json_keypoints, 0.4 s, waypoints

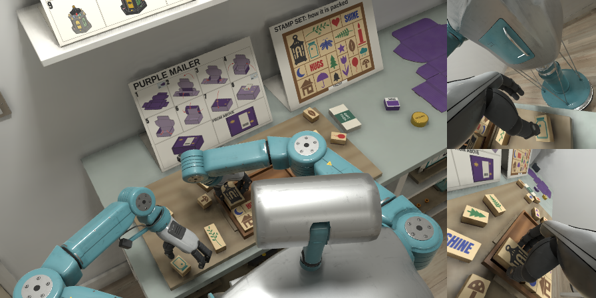R 521 -13 64, -3 1 -100, 10 -99 -1, 43, tips 15 17 124, 21 75 125, 4 75 125. L 355 180 101, 0 0 -100, 64 77 0, 66, tips 16 -6 125, 21 -87 125, 4 -87 126. Base. Camera -226 267 1182, 61 -22 -76, -39 -92 -5
{"right": {"points": [523.9, -14.1, 184.1, 517.2, 17.7, 64.4, 523.8, -44.6, 63.9], "thumb": [15.2, 17.3, 124.3], "index": [21.2, 74.7, 125.5], "middle": [4.0, 75.3, 125.3]}, "left": {"points": [355.1, 180.4, 220.5, 382.6, 213.1, 100.4, 327.1, 147.1, 100.7], "thumb": [15.5, -6.0, 124.7], "index": [20.9, -87.3, 125.3], "middle": [4.0, -87.3, 125.5]}, "base": [0.0, 0.0, 0.000]}

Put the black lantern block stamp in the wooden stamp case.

{"right": {"points": [523.3, -12.5, 171.0, 517.4, 12.1, 51.3, 522.5, -35.8, 50.9], "thumb": [16.0, 28.8, 122.5], "index": [20.9, 67.8, 124.4], "middle": [4.1, 71.1, 124.8]}, "left": {"points": [355.1, 180.4, 220.5, 382.4, 213.0, 100.3, 327.2, 147.3, 100.6], "thumb": [15.6, -6.7, 124.7], "index": [20.9, -87.1, 125.2], "middle": [4.0, -87.1, 125.5]}}
